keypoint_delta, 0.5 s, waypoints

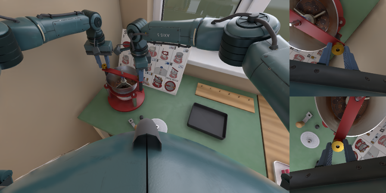R -20 411 434, 1 100 0, -20 0 98, 27. L -204 412 513, -1 100 -1, -100 -1 3, 29. Base. Head 1 53. Camera 622, 0 79 61, 100 0 0

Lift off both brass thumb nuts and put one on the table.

R500501500521499518480500482 L500500500517501478484500524 B500500500 E500500
